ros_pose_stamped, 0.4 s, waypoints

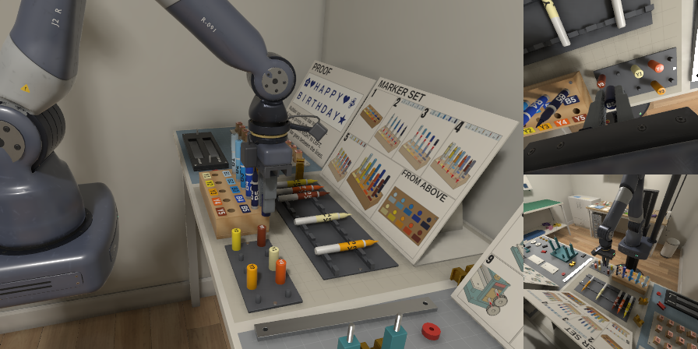R 443 -56 108, -1 -1 -100, 0 -100 1, 16. Base. Camera 247 -653 441, 27 87 -41, 96 -29 2
pose: {position: {x: 0.4430, y: -0.0564, z: 0.1078}, orientation: {x: 1.000, y: 0.000, z: -0.004, w: 0.003}}
gripper: {position: 0.0164}
base: {forward: 0.0000, left: 0.0000, turn_left: 0.000}

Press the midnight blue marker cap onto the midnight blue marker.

pose: {position: {x: 0.4470, y: 0.0145, z: 0.1800}, orientation: {x: 1.000, y: -0.003, z: -0.001, w: 0.003}}
gripper: {position: 0.0004}
base: {forward: 0.0000, left: -0.0001, turn_left: 0.000}
